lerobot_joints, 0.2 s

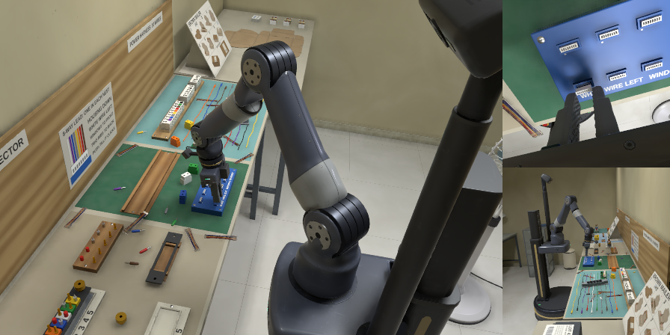R joints 38 47 90 -8 50 149, 379 -282 53, -17 -1 -99, -2 -100 1, 17. Torso joints 516. Base. Camera 175 737 922, 9 -80 -59, -98 -16 8
{"j1.pos": 38.2, "j2.pos": 47.3, "j3.pos": 90.0, "j4.pos": -8.2, "j5.pos": 50.3, "j6.pos": 148.6, "grip.pos": 16, "t1.pos": 516.4, "forward.pos": 0.0, "left.pos": 0.0, "turn_left.pos": 0.0}

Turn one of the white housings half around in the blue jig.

{"j1.pos": 38.2, "j2.pos": 47.6, "j3.pos": 90.2, "j4.pos": -8.3, "j5.pos": 49.8, "j6.pos": 148.5, "grip.pos": 0, "t1.pos": 516.4, "forward.pos": -0.1, "left.pos": 0.2, "turn_left.pos": 0.0}
